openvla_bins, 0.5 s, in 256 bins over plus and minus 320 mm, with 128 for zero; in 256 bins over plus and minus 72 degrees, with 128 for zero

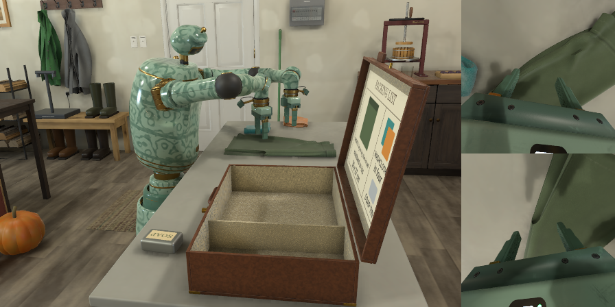R 130 -84 1671, 4 94 33, -29 -30 91, 72. L 279 -149 1854, 2 95 30, 27 29 -92, 72. Base. Camera 546, -4 -95 -31

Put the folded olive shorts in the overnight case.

137 130 130 128 96 115 168 124 131 129 125 96 119 166 128 128 128
